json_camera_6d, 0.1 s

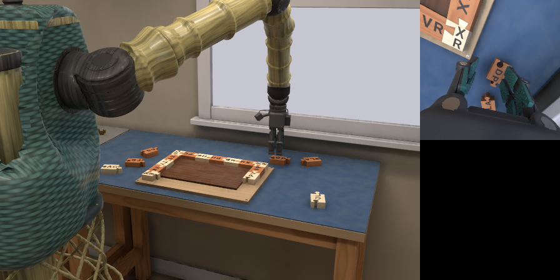R 254 29 1762, 0 95 32, 23 -31 92, 55. Base. Camera 678, -1 -95 -33
{"arm": {"position": [0.254, 0.029, 1.762], "rotation": [-0.974, -0.070, 0.218, 0.229, -0.314, 0.922], "gripper": 0.055}, "base": [0.000, 0.000, 0.000]}

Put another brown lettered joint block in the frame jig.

{"arm": {"position": [0.265, 0.034, 1.784], "rotation": [-0.929, -0.108, 0.354, 0.370, -0.308, 0.877], "gripper": 0.055}, "base": [0.000, 0.000, 0.000]}
